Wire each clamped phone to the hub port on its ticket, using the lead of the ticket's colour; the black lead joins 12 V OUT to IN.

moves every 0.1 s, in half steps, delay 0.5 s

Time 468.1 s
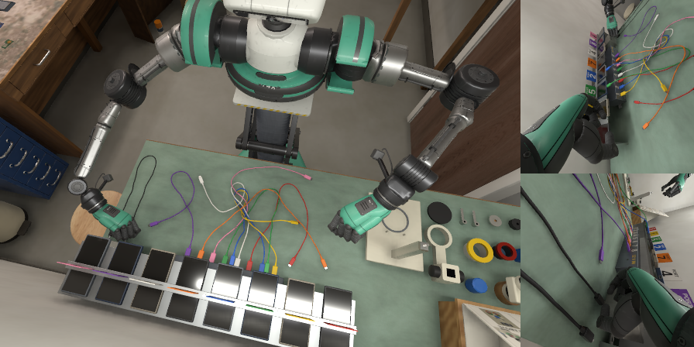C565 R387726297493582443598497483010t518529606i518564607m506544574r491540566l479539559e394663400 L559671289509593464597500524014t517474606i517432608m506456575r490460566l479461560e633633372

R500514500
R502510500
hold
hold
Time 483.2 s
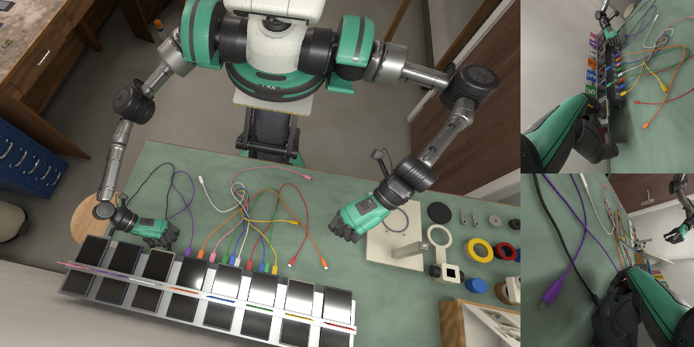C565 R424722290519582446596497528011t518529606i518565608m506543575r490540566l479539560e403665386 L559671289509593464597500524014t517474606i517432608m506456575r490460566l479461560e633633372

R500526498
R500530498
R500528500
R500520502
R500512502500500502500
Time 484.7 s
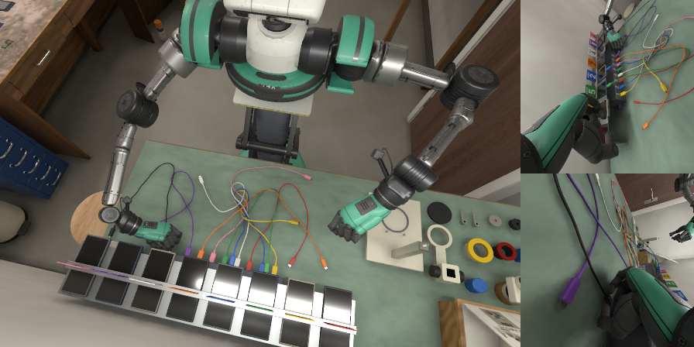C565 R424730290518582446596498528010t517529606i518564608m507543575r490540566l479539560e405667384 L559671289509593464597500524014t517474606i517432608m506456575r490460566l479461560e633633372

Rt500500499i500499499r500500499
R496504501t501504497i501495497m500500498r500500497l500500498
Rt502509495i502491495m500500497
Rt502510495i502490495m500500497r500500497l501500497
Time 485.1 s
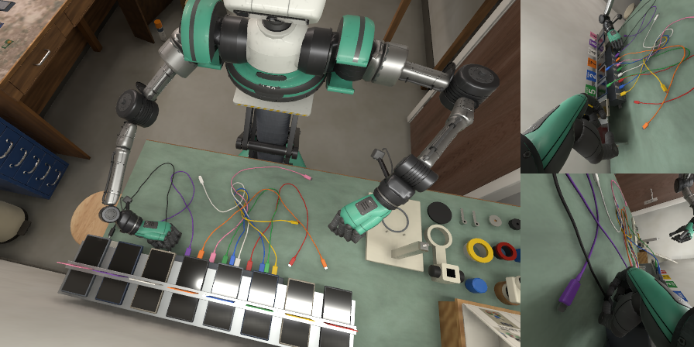C565 R424729290518582446596497528002t517534606i518559608m507543575r490540566l479539560e405667384 L559671289509593464597500524014t517474606i517432608m506456575r490460566l479461560e633633372

Rt501510495i502489495m500500497r500500497
R498502502m500500497r500500497l501501498
R500494508t501511495m500500497r500500497l500500498
R501484514500502500500m500500497r500500497l500500498
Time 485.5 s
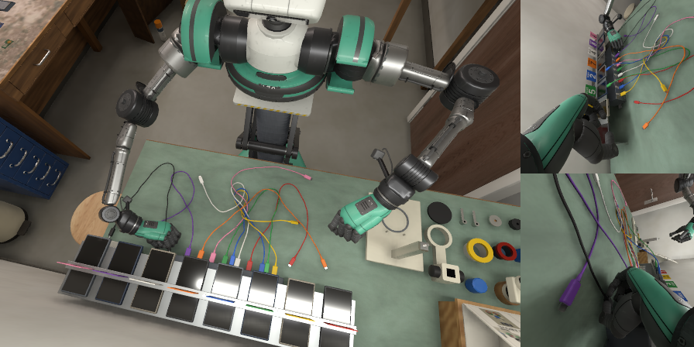C565 R424730290518582446596497528001t517535606i518558607m507543574r490540565l479539559e405667385 L559671289509593464597500524014t517474606i517432608m506456575r490460566l479461560e633633372

R503472516500510500500t501509496i502491495m500500497l500500498
R508466517498520500500t501506498i501494497m500500497r500501497l500501498
R511460512498532500500t501504498i501495497m500500497l500501498
R512460508498538502500m500500497l500501498
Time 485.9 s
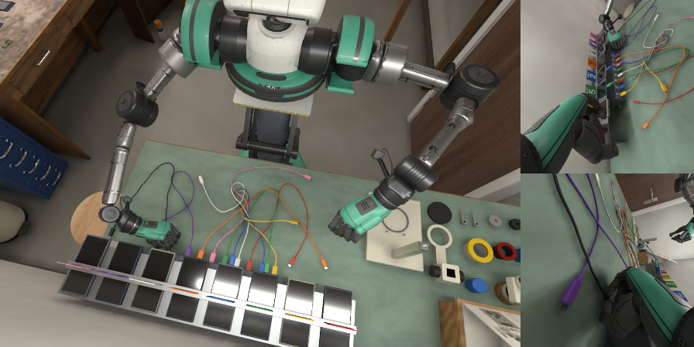C565 R424729290518582446596497528000t518535606i519557607m507543570r490540562l479540556e405667385 L559671289509593464597500524014t517474606i517432608m506456575r490460566l479461560e633633372

R517470502498538502500m500501498r499501499
R522486499498536500500l500501499
R522506497498530500500e489490517
R513518495498522500500m500501499r500501499e495494505
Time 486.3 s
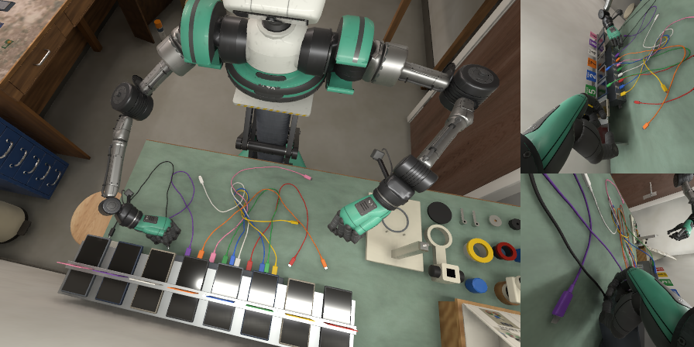C565 R425725293513582444598498520000t517535606i519557608m507543566r491540559l479540553e399666392 L559671289509593464597500524014t517474606i517432608m506456575r490460566l479461560e633633372

R506514490498514500500
R501506487500508500500
R500500490
hold
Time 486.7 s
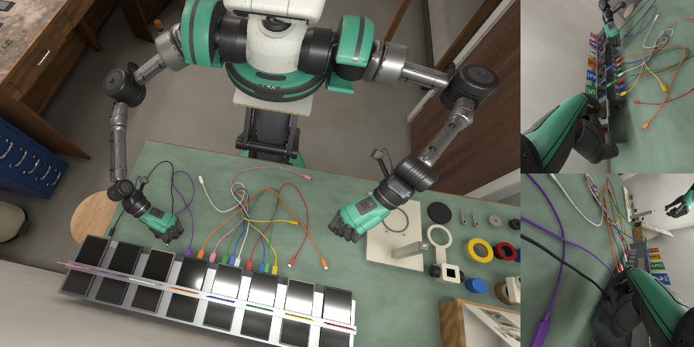C565 R427719294498582442600500496001t518535606i519557608m507544564r490541557l478541552e394662401 L559671289509593464597500524014t517474606i517432608m506456575r490460566l479461560e633633372

hold
hold
R501498496500498500500
R500498492
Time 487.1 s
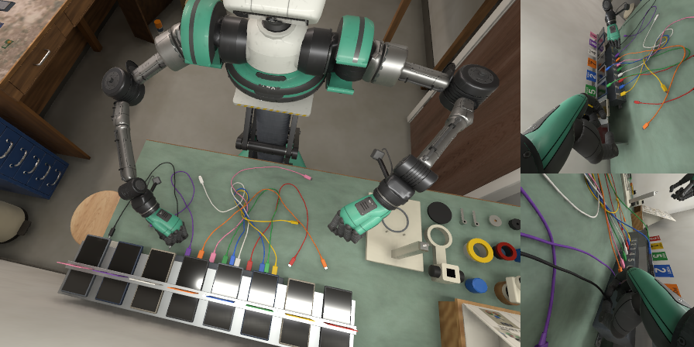C565 R429721292489581442598500481001t518535606i519557608m507545563r490542556l478542551e393662401 L559671289509593464597500524014t517474606i517432608m506456575r490460566l479461560e633633372

R500496490498498500500
R500498490
R500498492
R499498494
R499498494
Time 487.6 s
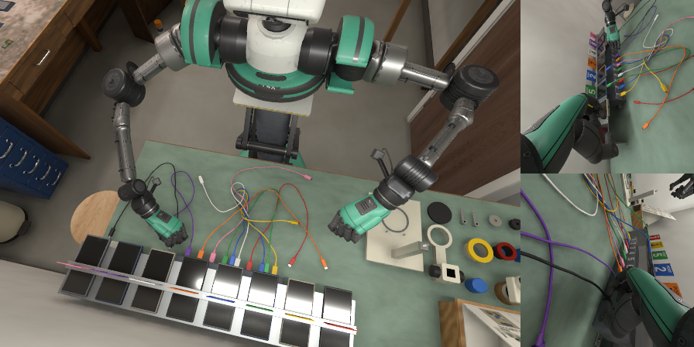C565 R429721291489581443598500481001t518535606i519557608m507545563r490542556l478542551e394662400 L559671289509593464597500524014t517474606i517432608m506456575r490460566l479461560e633633372

R499500494
R499500494
R499498494t500506497i501494497r500501500
R499498494t500507497i501493497
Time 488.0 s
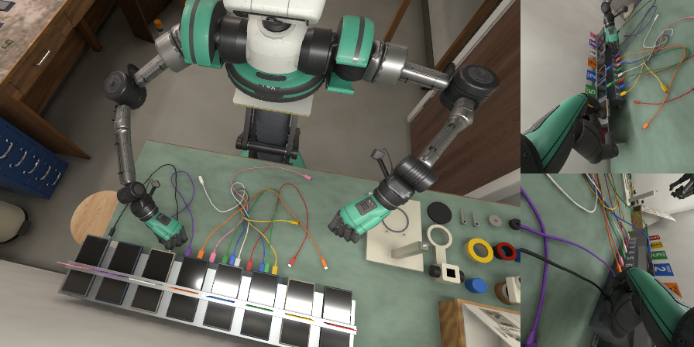C565 R429721289489581442598500482001t518535606i519557608m507545563r490542556l478542551e395663399 L559671289509593464597500524014t517474606i517432608m506456575r490460566l479461560e633633372

Rt500508496i501492496
Rt500509496i501491495
Rt500511495i501490494
hold
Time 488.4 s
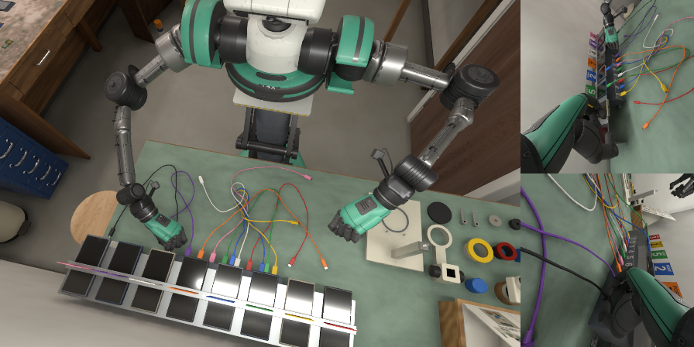C565 R429721288489581442598500482002t518535606i519557607m507545563r490542556l478542551e395663398 L559671289509593464597500524014t517474606i517432608m506456575r490460566l479461560e633633372

Rt501513493i503488492
Rt502519489i504483488
Ri504482488
R497500495498500500500t501520488
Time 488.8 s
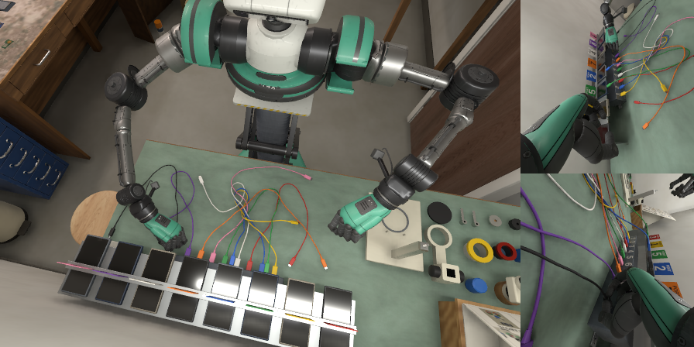C565 R429721288489581442598500482001t518535606i519557607m507545563r490543556l478542551e395663398 L559671289509593464597500524014t517474606i517432608m506456575r490460566l479461560e633633372

Ri504481487
R496500493498500500500
R496500491
R495500489498500500500
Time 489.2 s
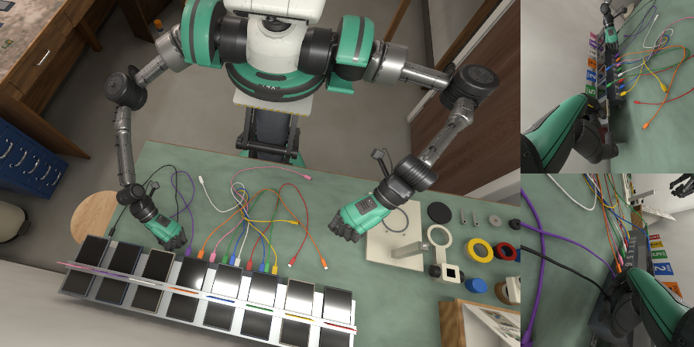C565 R429721288489581442598500482001t518535606i519557607m507545563r490543556l478542551e395663398 L559671289509593464597500524014t517474606i517432608m506456575r490460566l479461560e633633372

R495500489
hold
hold
hold
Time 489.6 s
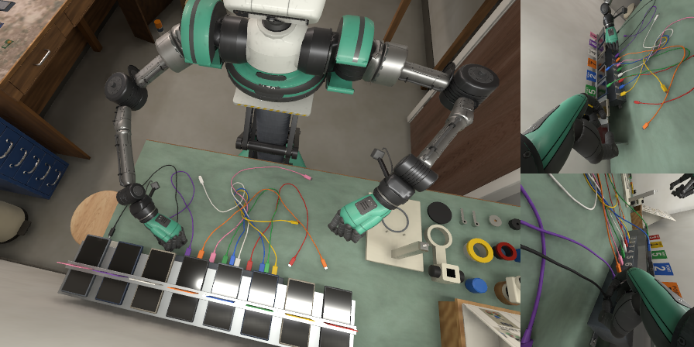C565 R429721288489580441598500482001t518535606i519557607m507545563r490543556l478542551e395663398 L559671289509593464597500524014t517474606i517432608m506456575r490460566l479461560e633633372

R496500493t500511495i501490495
R497500497t499500500i500499500
R498500498t500499500i500501500
R500502502t500498500i500502500
R502500508t500497500i500502500
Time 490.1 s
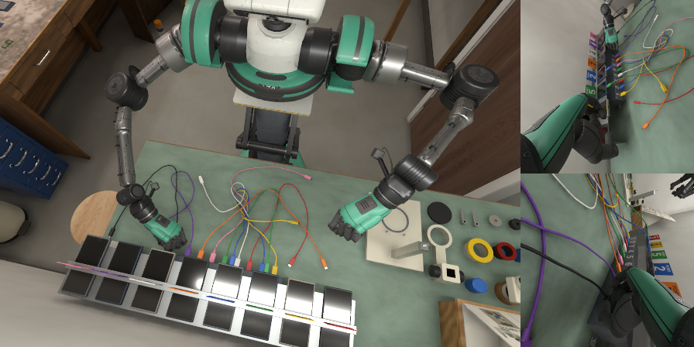C565 R429721287489580441598500482001t518535606i519557607m507545563r490543556l478542551e396664397 L559671289509593464597500524014t517474606i517432608m506456575r490460566l479461560e633633372

R503500514
R504502518503500497500t500499500
R502502518507502496500t500501500i500502500m500499504r500499502l500498502
R503502514513502493500m500499506r500498506l501498503
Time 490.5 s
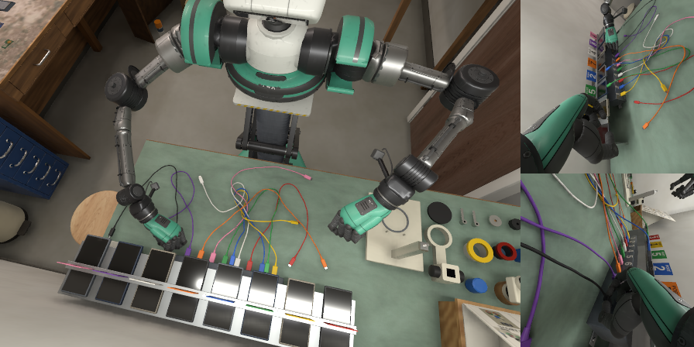C565 R429721287489579440598500482003t518534606i519558608m507545563r490543556l478542551e395664398 L559671289509593464597500524014t517474606i517432608m506456575r490460566l479461560e633633372

R502504510515502493500m500500506r500499505l501498506
R501502504511502495500m500500506r500499503
Rt499500500m500500505r500500502
Rm500499505r500500502l500500502
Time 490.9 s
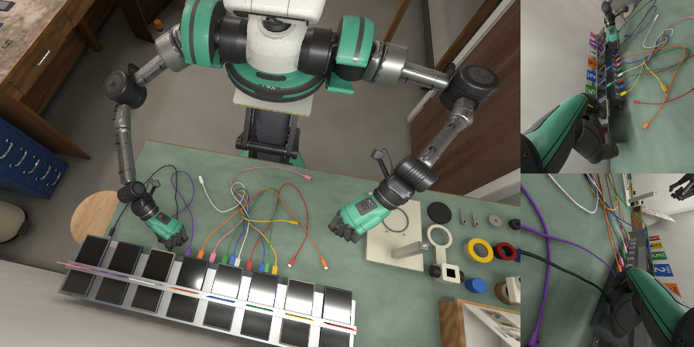C565 R429721290490581442598499482006t518532606i519559608m507545563r490543556l478542551e394663399 L559671289509593464597500524014t517474606i517432608m506456575r490460566l479461560e633633372

Rr500500502l500500502
Rr500500502
Rr500500502l500500501
Rt500502500i500497500r500499502
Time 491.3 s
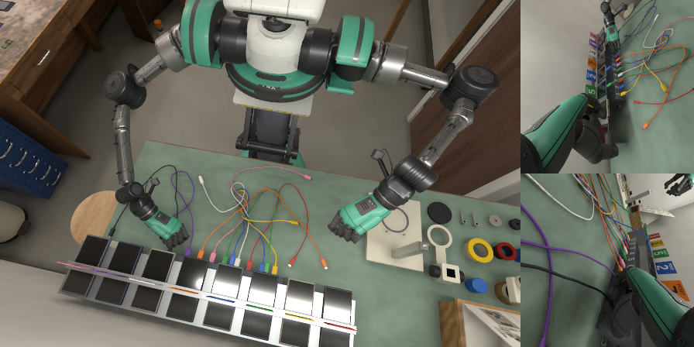C565 R430722292492585449598497480005t518533606i518561608m507544569r490541562l479539557e395663399 L559671289509593464597500524014t517474606i517432608m506456575r490460566l479461560e633633372

Ri500498499
R498498502t501508497i501492496m500500498r500500499l500500499
Rt500503500i500498500m499500500r500500501l501500500
R498498500t501505498i501494498m500500499r500500499l500500499
R500500498t500497502i500502502m500500501r500500501l500500501
R499500496t500500499i500497499
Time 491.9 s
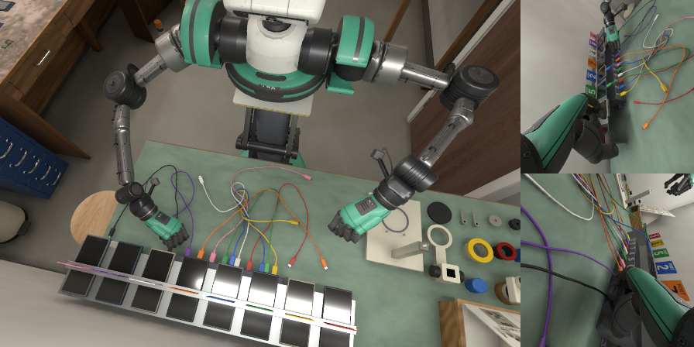C565 R430722292492586449598497480004t517533606i518561608m507543574r490541565l479539559e395663399 L559671289509593464597500524014t517474606i517432608m506456575r490460566l479461560e633633372

R499498494t500506497i501493497m500500497r500500497l500500498
R498498492t499500501i499502501m500500501r500500501l501500500
R498498490i499504502r500500501
R495498489t499498502i499505502
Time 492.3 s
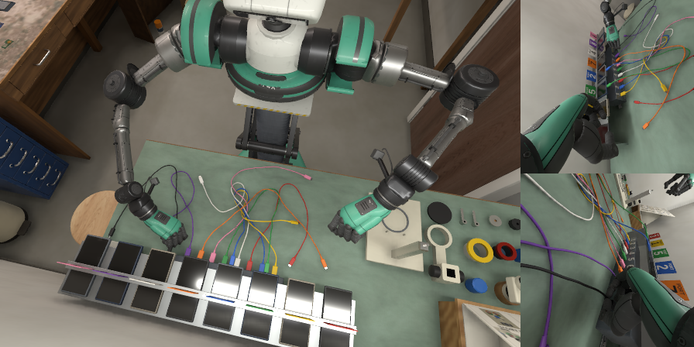C565 R429722292492586449598497480000t518539605i519555606m506543573r490540565l479539559e394663399 L559671289509593464597500524014t517474606i517432608m506456575r490460566l479461560e633633372

Rl500500501
hold
R500500500500500500500t499499501
hold
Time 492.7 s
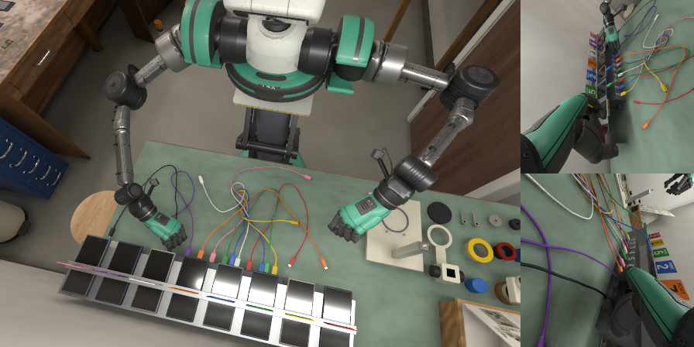C565 R429722291492586449598497480000t518538605i519555607m507543573r490540565l479539558e395663398 L559671289509593464597500524014t517474606i517432608m506456575r490460566l479461560e633633372

Rt499499501i500501501
Ri500500501
hold
Rt499497501i499501500
R500500500t499493501i499504499
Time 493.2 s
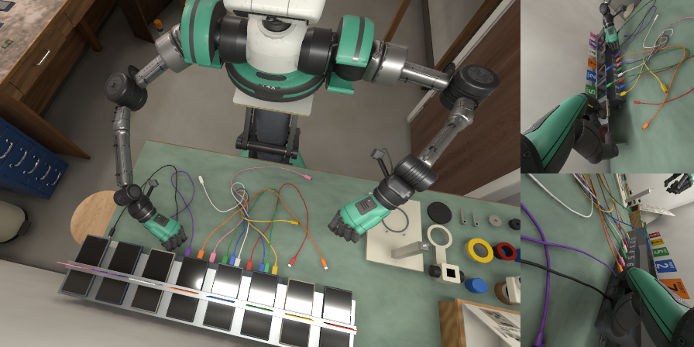C565 R429722291492586449598497480000t518537606i518558608m507543575r490540566l479539560e395663397 L559671289509593464597500524014t517474606i517432608m506456575r490460566l479461560e633633372

R500500502t499492501
R501500506
R502500508t500500499i500501500
R502500508t501502499
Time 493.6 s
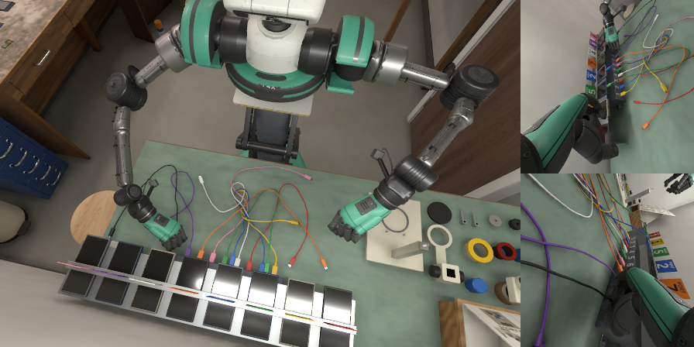C565 R429722291492586449598497480000t518537607i518558609m507543575r490540566l479539560e395663397 L559671289509593464597500524014t517474606i517432608m506456575r490460566l479461560e633633372

hold
hold
hold
R500502500t500504500i500496500
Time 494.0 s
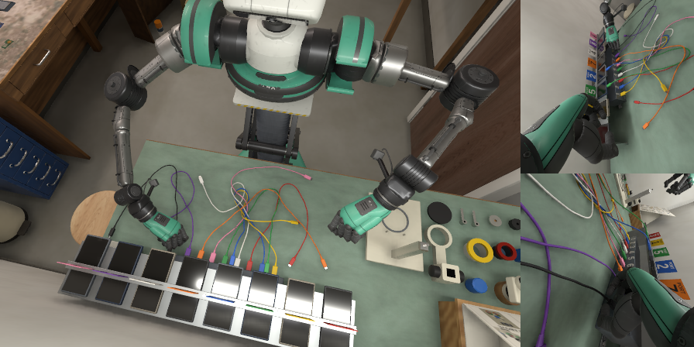C565 R429722291492586449598497480009t517529608i518562608m507543575r490540566l479539560e395663398 L559671289509593464597500524014t517474606i517432608m506456575r490460566l479461560e633633372

R500504500i501495500
R500504500t500504500
Rt500503500i500498500
R500500498t500499500
R499500494t500502497i500495497m500500498r500500499l500500499
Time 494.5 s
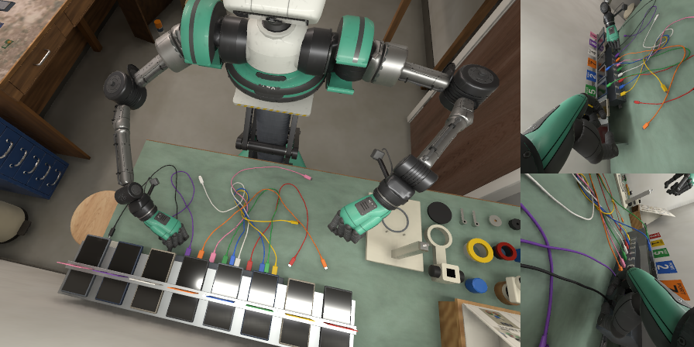C565 R429722292492586449598497480007t518531607i518562608m507543575r490540566l479539560e395663399 L559671289509593464597500524014t517474606i517432608m506456575r490460566l479461560e633633372

R498498492t500499500i500499500m500501500r499500500l500500499
R500498492t500503498i500496498m500500499r500500499
R500496492t500501501i500502501m500500501r500500501l500500501
R498496492
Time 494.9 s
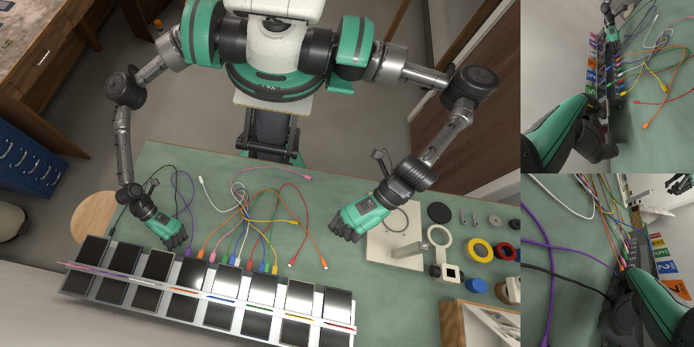C565 R429723292492586449598497480000t518536607i519557608m507543575r490540566l479539560e395663398 L559671289509593464597500524014t517474606i517432608m506456575r490460566l479461560e633633372

R495494489
R495494487i499503502
R492494483
R491494479t499500501r500500499
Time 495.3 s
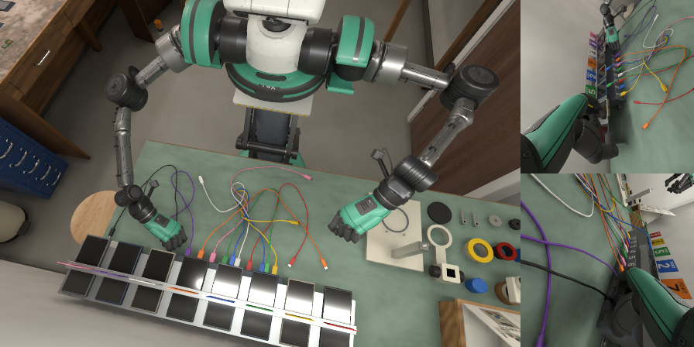C565 R429723291492586450598497480000t518536606i519555607m507543574r490540566l479539559e396664397 L559671289509593464597500524014t517474606i517432608m506456575r490460566l479461560e633633372

R491492479i498503503
R489492480
Ri498503504
R492496483
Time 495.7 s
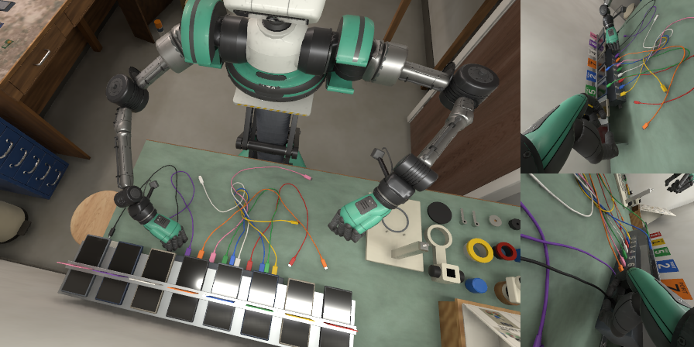C565 R429723290492586450598498481000t518537606i519556606m507543574r490540567l479539560e396664396 L559671289509593464597500524014t517474606i517432608m506456575r490460566l479461560e633633372

hold
Ri498504505
Rt500500499
hold
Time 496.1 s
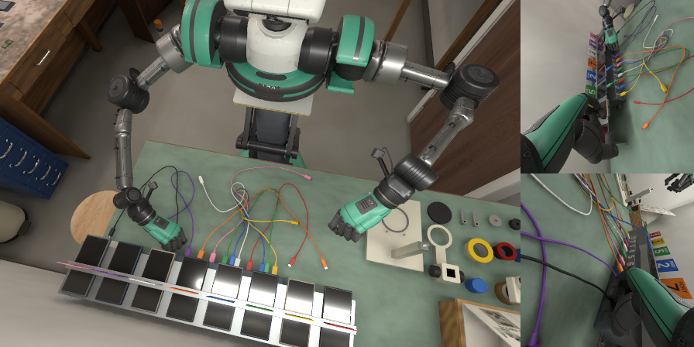C565 R429723289492586450598498481000t517537607i519556606m507543574r490540566l479539560e397664395 L559671289508593464597501524014t517474606i517432608m506456575r490460566l479461560e633633372

Ri498505505
R492498481
Rt500501499i498506506
R491498479
R491498477i498507506
R490498475t499502499
Ri497508507
Ri497509507
hold
Ri497510508
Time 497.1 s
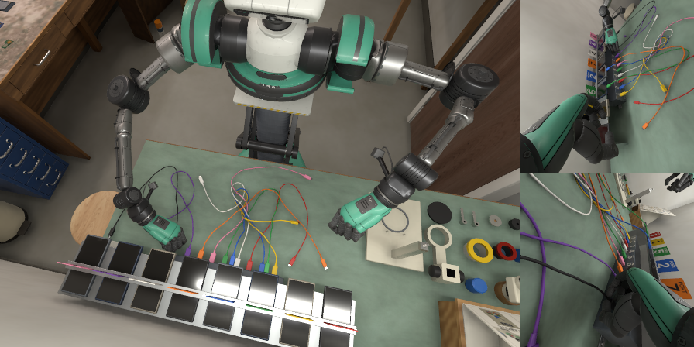C565 R429722289493586450598497481000t518536606i519555606m507543574r490540566l479539560e397664395 L559671289508593463597501524014t517474606i517432608m506456575r490460566l479461560e633633372

Ri496511508
Rt500503499
Ri496512508
R491498477t500499500i496516508
R492498483t499493500i494522507
R496498491t499492501i494523507
R497500495t500493500i495522505
R502502500t500497500i498506500
R503490512i502490496
R502476518i502488495
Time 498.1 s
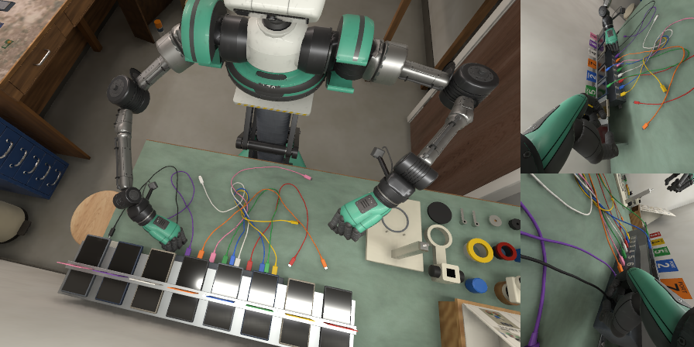C565 R429722289493586450598498481000t518537606i519556606m507543574r490540566l479539560e397664395 L559671290508593463597501524014t517474606i517432608m506456575r490460566l479461560e633633372

R492466528i502491496
R480462537498500500500t501501500
R460468550496502501500
R439478559496502501500
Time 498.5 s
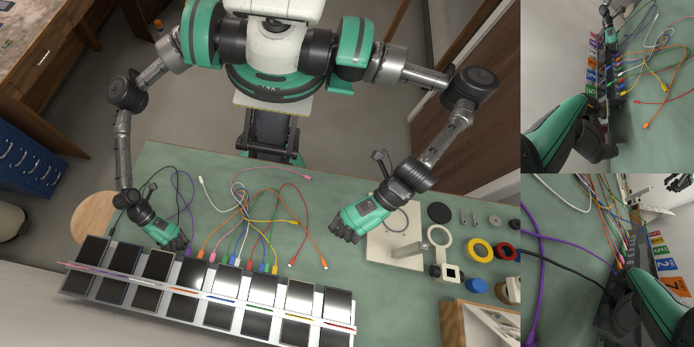C565 R429722288492586449598497480017t517528606i515576612m507543574r490540566l479539560e396664395 L559671288509593464597500524014t517474606i517432608m506456575r490460566l479461560e633633372

R416486555494504501500
R398492547494504499500e482464555
R386494531494504499500
R382494512494504501500
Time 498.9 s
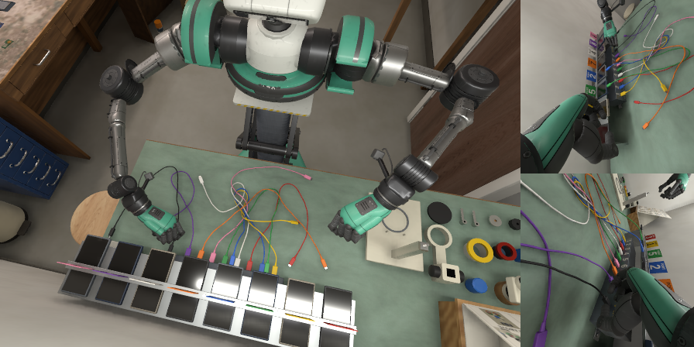C565 R427716294492585449598498480011t517529606i518565608m507543574r490540566l479539560e393660402 L559671289508593464597500524014t517474606i517432608m506456575r490460566l479461560e633633372

R388496492
R397498480
R412504472
R428512471
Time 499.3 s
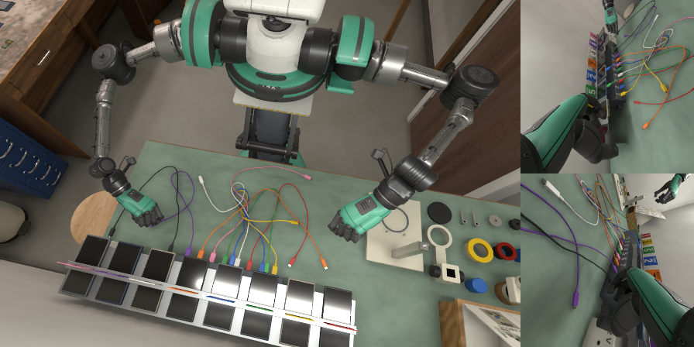C565 R410712305490583445597497477010t518529606i518565607m507543574r490540566l479539560e387653415 L559671289508593464597500524014t517474606i517432608m506456575r490460566l479461560e633633372

R449524474
R467532481
R481530490
R493524495
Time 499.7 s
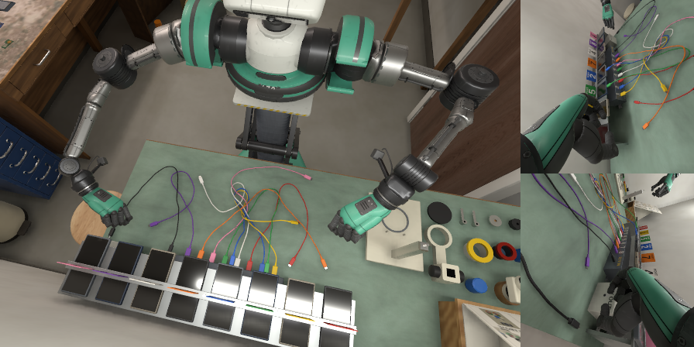C565 R383711304489581443597496476010t518529606i518565607m507543574r490540566l479539560e388654413 L559671289509593464597500524014t517474606i517432608m506456575r490460566l479461560e633633372

R498514498
hold
hold
hold
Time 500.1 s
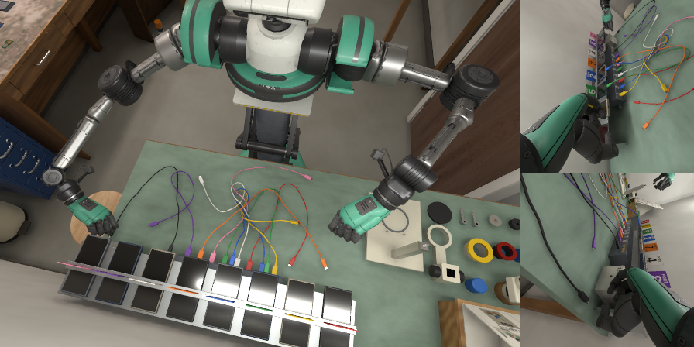C565 R373717299489582443597497476010t518529606i518565607m507543574r490540566l479539560e393659400 L559671289509593464597500524014t517474606i517432608m506456575r490460566l479461560e633633372

R502510510
R504522518
R504536518500498500500
R505544511e505510495
R503542505
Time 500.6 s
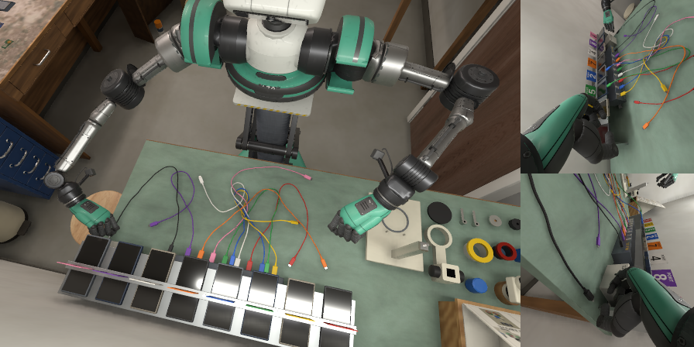C565 R372720298488582443597497476010t518529606i518565607m507543574r490540566l479539560e394661398 L559671289509593464597500524014t517474606i517432608m506456575r490460566l479461560e633633372

R500528500
R500516500
hold
Ri500498500l500500499
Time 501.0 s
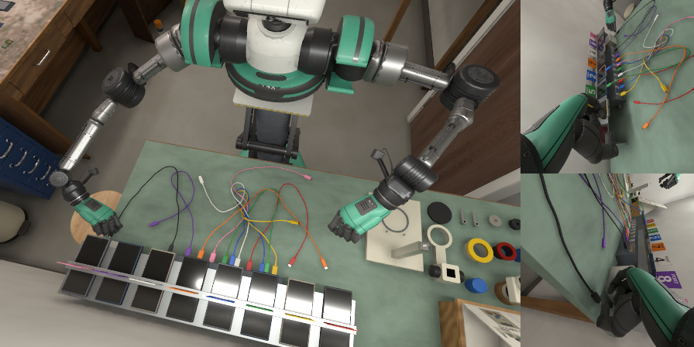C565 R373724301488582443597497476010t518529606i518565607m507543574r490540566l479539560e394662400 L559671289509593464597500524014t517474606i517432608m506456575r490460566l479461560e633633372

Rt501506498i501492497m500500497r500500498l500500498
Rt502512495i502487494r500500497l501500497
Rt502513495i502488495m500500497r500500497
Rt502507499i501495499m500500497r500500497l501501497
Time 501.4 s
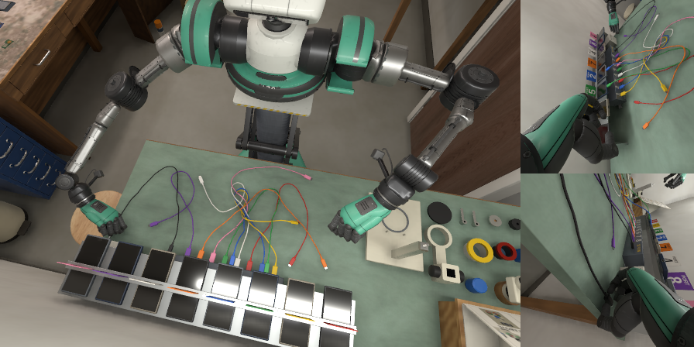C565 R373730302488581443597497476010t517530605i518565607m507543574r490540566l479539560e395664398 L559671289508593464597501524014t517474606i517432608m506456575r490460566l479461560e633633372

R502504502t501502501i500499501m500500497r500500497
Rt502505499i501496499m500500497r500500497l500500498
Rt502507497i501494497m500500497r500500497l500500498
Rt502508497i501491497m500500497l500500498
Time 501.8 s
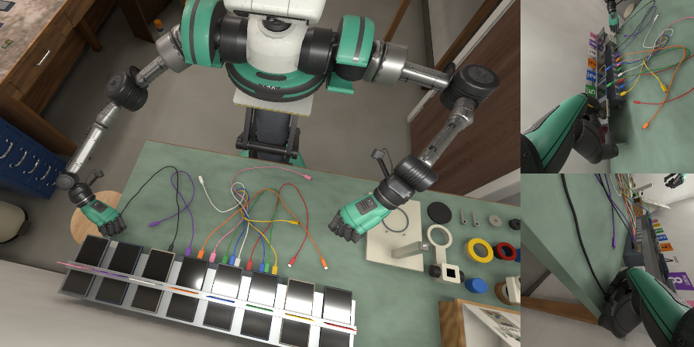C565 R373730302488582443597497476002t517534603i519558604m507543572r490540564l479539558e395664398 L559671289509593464597500524014t517474606i517432608m506456575r490460566l479461560e633633372

Rt502509496m500500497r500501497l500501498
Rm500500497l500501498
R502506498t502510496i502491496m500501498l500501498
hold
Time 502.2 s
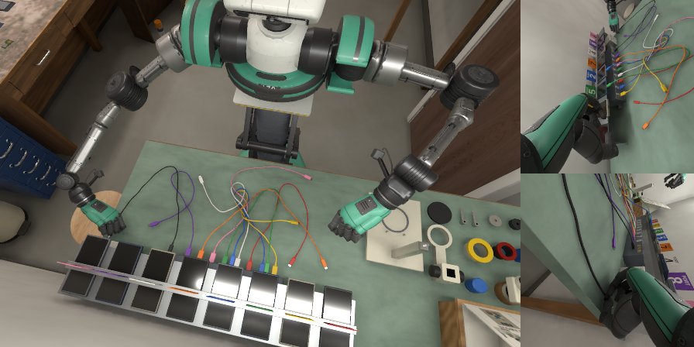C565 R373730302488581443597497477001t517535604i519558605m507543569r490540561l479540555e395664398 L559671289509593464597500524014t517474606i517432608m506456575r490460566l479461560e633633372

Rm500501499r499501499l500501499
hold
hold
R501494506r500502499
